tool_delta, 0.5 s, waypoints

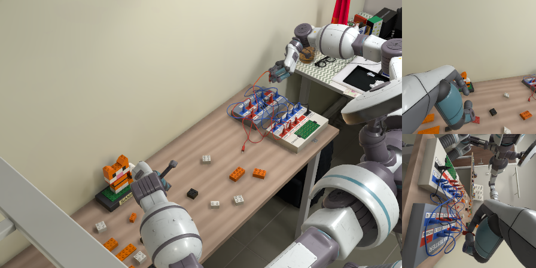R 285 1410 1876, -82 57 -10, 4 -12 -99, 0, tips 26 43 133, 27 68 136, 9 56 79. L -150 1283 1154, 39 82 43, 74 0 -67, 6, tips 24 -40 133, 26 -77 135, 9 -55 93. Camera 1560, -1 68 73, 100 1 0

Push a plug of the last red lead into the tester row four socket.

R547468534501501498500t501505498i501495497m500500501 L500500500500500500501t500501500i500500500m500500500
